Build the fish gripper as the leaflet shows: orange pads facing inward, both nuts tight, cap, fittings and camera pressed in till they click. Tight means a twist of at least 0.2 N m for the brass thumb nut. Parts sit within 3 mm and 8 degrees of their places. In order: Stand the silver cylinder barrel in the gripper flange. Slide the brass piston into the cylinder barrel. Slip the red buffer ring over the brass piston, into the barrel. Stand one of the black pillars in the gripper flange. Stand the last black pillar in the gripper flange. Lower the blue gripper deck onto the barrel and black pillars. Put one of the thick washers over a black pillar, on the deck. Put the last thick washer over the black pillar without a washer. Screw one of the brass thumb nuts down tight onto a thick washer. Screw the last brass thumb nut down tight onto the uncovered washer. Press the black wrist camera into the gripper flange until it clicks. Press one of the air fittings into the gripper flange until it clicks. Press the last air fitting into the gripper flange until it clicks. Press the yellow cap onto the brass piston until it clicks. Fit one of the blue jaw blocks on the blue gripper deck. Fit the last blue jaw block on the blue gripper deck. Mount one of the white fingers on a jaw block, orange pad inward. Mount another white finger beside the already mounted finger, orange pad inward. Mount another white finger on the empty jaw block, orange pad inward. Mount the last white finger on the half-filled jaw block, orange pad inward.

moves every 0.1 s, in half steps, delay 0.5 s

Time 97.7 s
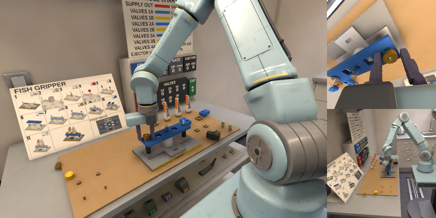C522 R482578383500600500411500454034e539469379

hold
hold
R500502498500502500483
R502500498500506500500
R504500496498532498500
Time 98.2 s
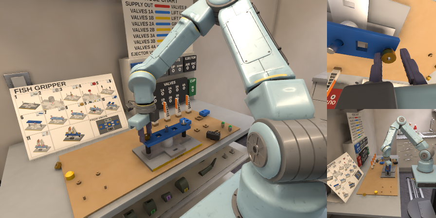C522 R480578384500600500456500410034e544477389

R505500493498564498500
R507500491500586500500e471460447
R507500489502600500500e461450431
R505500489502606498500e468466445
R503500488500608498500e472476459
R499500488500608498500
